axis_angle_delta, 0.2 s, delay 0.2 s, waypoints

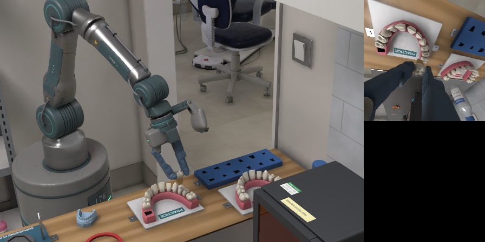R 572 -152 109, 39 -8 -92, 60 78 18, 25. Camera 1175 -1347 958, -40 80 -46, 90 43 -4

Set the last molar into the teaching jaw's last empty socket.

position: -2.9 -6.0 -0.8; rotation: 0.50 -0.56 0.67 1.0; gripper: 0.0
